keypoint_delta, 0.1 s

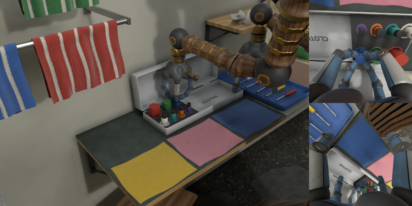R 391 590 1129, 0 100 0, -80 0 -61, 195, tips 0 -110 179, 109 0 179, 0 109 179, -109 0 179. L 72 680 1182, -3 100 7, -10 6 -99, 27, tips 0 23 179, 23 -1 178, 0 -24 179, -24 0 179. Base. Camera 1541, -2 52 86, 100 5 0

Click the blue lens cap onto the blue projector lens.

R500500500500500500500500500 L500504499501499516498500486t500480489i473501484m500530482r529499482 B500500500
